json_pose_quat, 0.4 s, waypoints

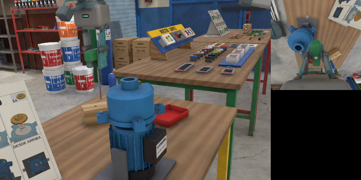R 890 201 327, 2 -2 -100, 99 11 1, 20. Base. Camera 490 680 451, 50 -81 -31, -86 -51 -5
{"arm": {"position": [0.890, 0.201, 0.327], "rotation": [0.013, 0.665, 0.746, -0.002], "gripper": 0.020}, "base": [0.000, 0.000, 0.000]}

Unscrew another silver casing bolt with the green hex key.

{"arm": {"position": [0.880, 0.219, 0.326], "rotation": [0.010, 0.948, 0.318, -0.008], "gripper": 0.011}}
